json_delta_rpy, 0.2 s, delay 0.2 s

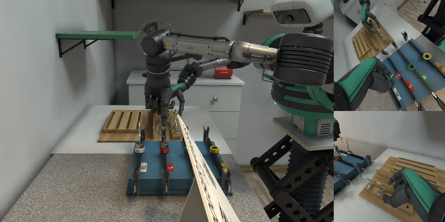R 476 -136 78, -7 57 -82, 99 12 0, 20, tips 15 23 124, 15 72 125, 6 43 74, -10 40 66, -21 39 59. L 526 190 158, -1 35 -94, 4 94 35, 0, tips 15 -35 124, 16 -55 125, 6 -44 72, -10 -41 64, -22 -40 58. Base. Camera 553 927 421, -4 -95 -30, -100 4 2

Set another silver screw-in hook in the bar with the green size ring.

{"left": {"position": {"x": 1.1, "y": -0.2, "z": 7.1}, "rotation": {"roll": 0.6, "pitch": 0.2, "yaw": 25.9}, "grip": 0.17, "thumb": {"thumb_x": 0.0, "thumb_y": 2.3, "thumb_z": -1.0}, "index": {"index_x": -0.1, "index_y": -1.3, "index_z": -1.0}, "little": {"little_x": -0.8, "little_y": 0.0, "little_z": 1.2}}}
